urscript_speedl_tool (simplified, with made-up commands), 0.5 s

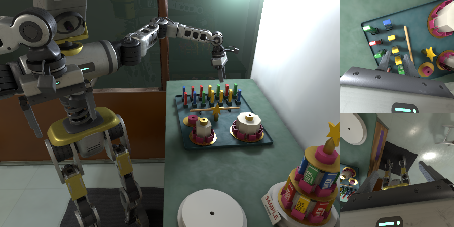R -244 305 438, 0 100 0, -82 0 -57, 110. L 266 533 1143, 22 97 -10, -40 0 -91, 36. Base. Camera 1525, -1 55 84, 100 2 0

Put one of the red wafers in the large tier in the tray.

right: speedl(in_tool([0.000, 0.000, 0.000, 0.00, 0.00, 0.00]), a=5)
right: rq_move(0)
left: speedl(in_tool([0.011, -0.119, 0.057, 0.18, 0.06, -0.70]), a=5)
left: rq_move(172)
set_base([0.000, 0.000, 0.000])
